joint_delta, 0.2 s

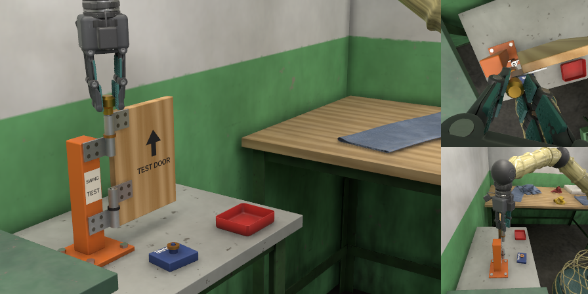R joints 125 6 63 70 130 85 83, 815 125 296, 0 -1 -100, -49 -87 1, 24. Torso joints 485. Camera -119 894 555, 63 -72 -28, -76 -65 -1

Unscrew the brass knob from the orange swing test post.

R474512544500459519245476
